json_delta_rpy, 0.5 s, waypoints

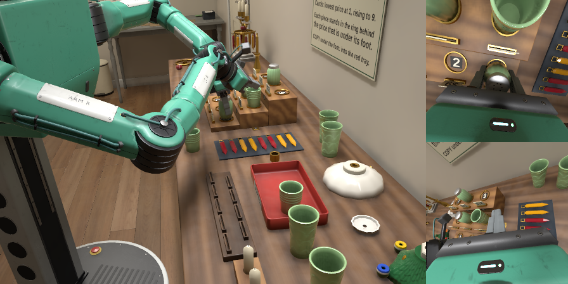R 566 340 948, 55 65 -53, 55 -76 -36, 0. L 447 444 821, 17 6 -98, 34 -94 1, 50. Base. Camera 697 -755 1313, -22 86 -46, 97 22 -6

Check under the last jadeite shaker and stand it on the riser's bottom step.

{"left": {"position": {"x": -0.2, "y": -0.3, "z": -11.7}, "grip": 0.36}}
